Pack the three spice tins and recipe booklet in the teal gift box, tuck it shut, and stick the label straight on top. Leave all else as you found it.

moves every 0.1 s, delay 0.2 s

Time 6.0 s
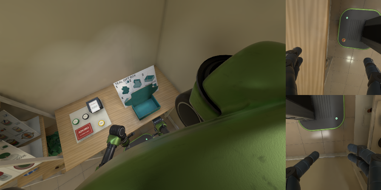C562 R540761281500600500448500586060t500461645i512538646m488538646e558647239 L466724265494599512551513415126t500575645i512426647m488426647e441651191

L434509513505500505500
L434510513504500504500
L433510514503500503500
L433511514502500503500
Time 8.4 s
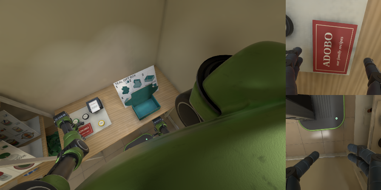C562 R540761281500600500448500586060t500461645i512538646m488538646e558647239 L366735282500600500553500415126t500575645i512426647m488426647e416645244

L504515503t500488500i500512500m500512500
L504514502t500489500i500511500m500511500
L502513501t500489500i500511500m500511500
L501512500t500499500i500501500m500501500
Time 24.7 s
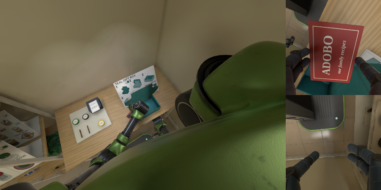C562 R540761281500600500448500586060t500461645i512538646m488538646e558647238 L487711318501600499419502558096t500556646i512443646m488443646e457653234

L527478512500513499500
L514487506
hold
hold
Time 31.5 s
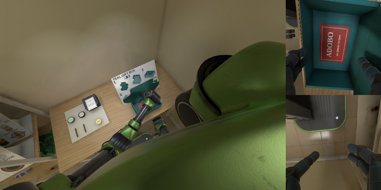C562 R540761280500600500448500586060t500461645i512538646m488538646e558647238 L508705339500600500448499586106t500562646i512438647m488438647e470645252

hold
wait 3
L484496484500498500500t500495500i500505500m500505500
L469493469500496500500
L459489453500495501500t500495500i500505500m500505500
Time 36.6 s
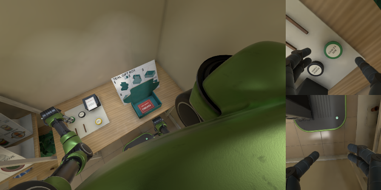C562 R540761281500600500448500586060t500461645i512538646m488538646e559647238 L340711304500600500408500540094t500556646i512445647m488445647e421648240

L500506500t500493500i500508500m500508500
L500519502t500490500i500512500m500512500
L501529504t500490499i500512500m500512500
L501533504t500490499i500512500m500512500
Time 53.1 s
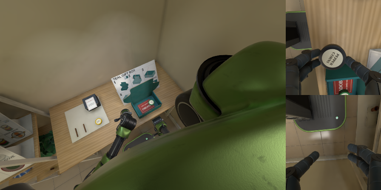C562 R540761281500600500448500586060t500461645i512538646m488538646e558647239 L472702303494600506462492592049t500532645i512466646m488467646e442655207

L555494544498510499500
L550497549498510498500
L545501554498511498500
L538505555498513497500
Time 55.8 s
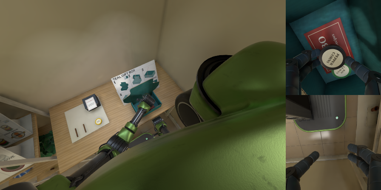C562 R540761280500600500448500586060t500461645i512538646m488538646e558647238 L508720340499600500495500600049t500532645i512466646m488467646e467647249

hold
hold
hold
Lt500489498i500509498m500509498
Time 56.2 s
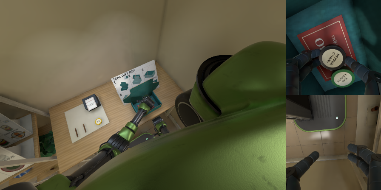C562 R540761280500600500448500586060t500461645i512538646m488538646e558647238 L509725340499600500495500600049t500532645i512466646m488467646e467646250

L499498499t500501500i500501500m500501500
L499497499t500501500i500498500m500498500
L499493499t500502500i500497500m500497500
L500483499t500503500i500496500m500496500
L500471499500498500500t500509500i500492500m500492500
L500457499500492500500t500517500i500485500m500485500
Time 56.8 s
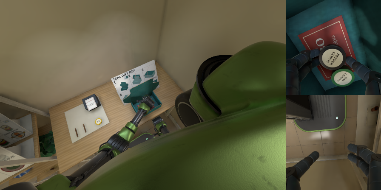C562 R540761280500600500448500586060t500461645i512538646m488538646e558647238 L508724340500600500495499600053t500535645i512464646m488465646e467646250

L498450495500484500500t500519500i500484500m500483500
L491453480500478500500
L482463463500476500500
L472476450500475500500t500502500
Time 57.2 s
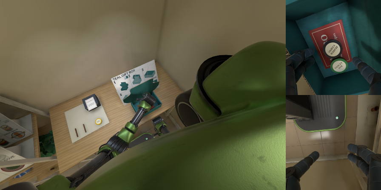C562 R540761280500600500448500586060t500461645i512538646m488538646e558647238 L509712340500600501487499599081t500549645i512451647m488452647e466647248

L463486446499475500500
L455493449499474500500
L449498454499474500500
L444502462499474501500
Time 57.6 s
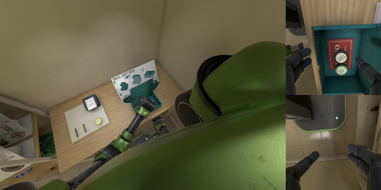C562 R539761281500600500448500586060t500461645i512538646m488538646e558647239 L499702325500600501457499590093t500556645i512445647m488446647e461651237

L439505469499474501500
L436507477499475501500
L433508483500475500500
L433508488500475500500
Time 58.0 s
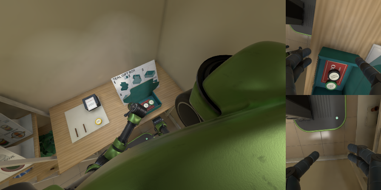C562 R540761281500600500448500586060t500461645i512538646m488538646e558647239 L481702313500600501433500574093t500556645i512445647m488446647e452654225

L432508492500475501500
L432507495500475501500
L432507497500475501500
L432506497500474501500
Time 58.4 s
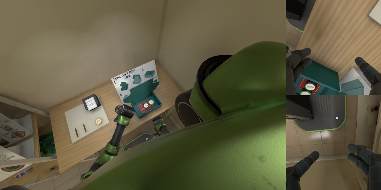C562 R540761281500600500448500586060t500461645i512538646m488538646e558647239 L459705309501600501415500552093t500556645i512445647m488446647e448655218

L432506497500474501500
L432505496500474501500
L432505495500475501500
L432504493500475501500
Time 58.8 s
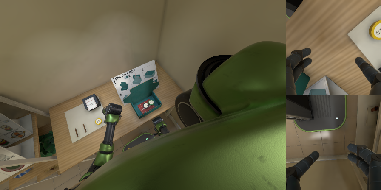C562 R540761281500600500448500586060t500461645i512538646m488538646e558647239 L439707308501600501404501529093t500556645i512445647m488446647e447655217

L435503491500478501500
L451502491500491501500
L469502493500506501500
L484502495500518501500
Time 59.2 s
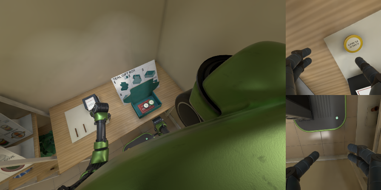C562 R540761281500600500448500586060t500461645i512538646m488538646e558647239 L415708306501600501400501498093t500556645i512445647m488446647e446655220

L490502496500523501500
L491502496500524501500
L491501496500524501500
L491502496500524501500
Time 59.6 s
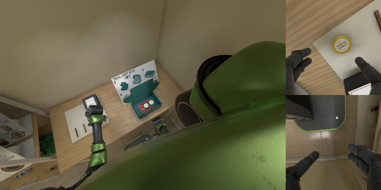C562 R540761281500600500448500586060t500461645i512538646m488538646e558647239 L409709304501600500401500516093t500556645i512445647m488446647e447655218

L491502496501524501500
L491502496501525500500
L492502496501525500500
L491501496500524500500
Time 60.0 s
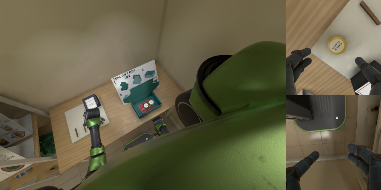C562 R540761281500600500448500586060t500461645i512538646m488538646e558647239 L406710303500600500409500543093t500556645i512445647m488446647e448655214

L492501497500523501500
L494501497500516501500
hold
L499500499501503500500
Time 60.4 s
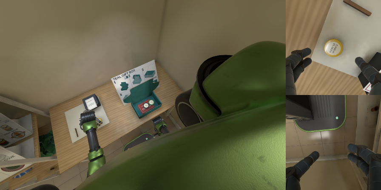C562 R540761281500600500448500586060t500461645i512538646m488538646e558647239 L403711302500600500424500566093t500556645i512445647m488446647e449655211

hold
hold
hold
L500513500t500491500i500509500m500509500
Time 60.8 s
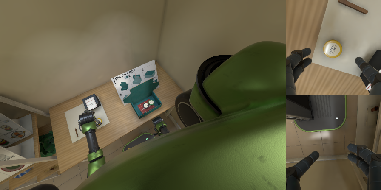C562 R540761281500600500448500586060t500461645i512538646m488538646e558647239 L402711302500600501428499569093t500556645i512445647m488446647e449655210

L500525500t500487500i500512500m500512500
L500534500t500487500i500512500m500512500
L500533500t500488500i500512500m500512500
L500527500500500500500t500488500i500512500m500512500
L501520500t500488500i500512500m500512500
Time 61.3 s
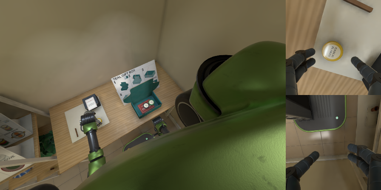C562 R540761281500600500448500586060t500461645i512538646m488538646e558647239 L402717302500600501428499569072t500545645i512455647m488456647e449655211

L500512500t500498500i500502500m500502500
Lt500491498i500507499m500507499
L500502499t500483496i500512498m500512498
Lt500477493i500517496m500517496
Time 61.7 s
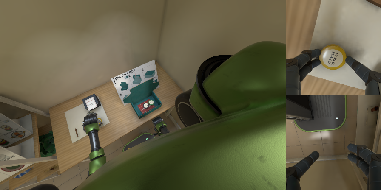C562 R540761281500600500448500586060t500461645i512538646m488538646e558647239 L402725302500600500428500569052t500535646i512466647m488466647e449655212

Lt500479494
Lt500478494i500518496m500518496
hold
hold
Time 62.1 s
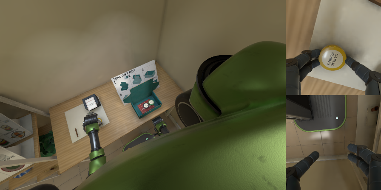C562 R540761281500600500448500586060t500461645i512538646m488538646e558647239 L402725302500600500428500569049t500532644i512466646m488466646e449655212

L501487500500501500500
L505475501501503500500
L520466508502507501500
L539467514502511502500
L556474517502513502500
L565480516502512502500
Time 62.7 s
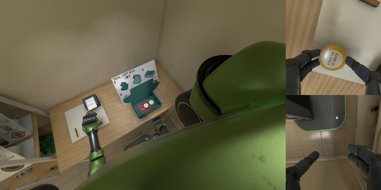C562 R540761281500600500448500586060t500461645i512538646m488538646e558647239 L403721302500600501429499570049t500532644i512466646m488466646e449655210

L569486511501511501500
L571488507501509500500
L571489504501509500500
L572489502501508500500
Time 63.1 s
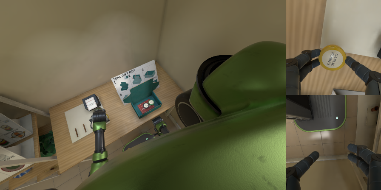C562 R540761281500600500448500586060t500461645i512538646m488538646e558647239 L420712308497600503439496579049t500532644i512466646m488466646e448655207

L572490502500508500500
L572490503500507499500
L572489505500507499500
L571489507499508499500
